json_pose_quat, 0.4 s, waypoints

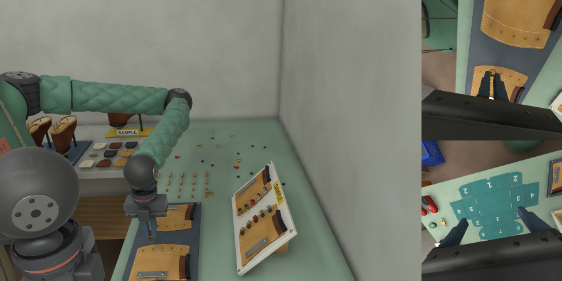R 548 -541 323, 0 0 -100, 0 100 0, 110. L 525 -68 66, 0 0 -100, 100 1 0, 9. Base. Camera 734 -810 707, -3 90 -43, 100 1 -4
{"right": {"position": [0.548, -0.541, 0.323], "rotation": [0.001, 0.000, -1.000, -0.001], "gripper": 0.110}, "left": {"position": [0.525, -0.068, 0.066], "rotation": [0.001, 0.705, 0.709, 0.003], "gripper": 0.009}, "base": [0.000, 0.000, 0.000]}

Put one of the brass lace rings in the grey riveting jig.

{"right": {"position": [0.548, -0.540, 0.323], "rotation": [0.001, 0.000, -1.000, 0.000]}, "left": {"position": [0.525, -0.067, 0.060], "rotation": [0.002, 0.705, 0.709, 0.002], "gripper": 0.000}}
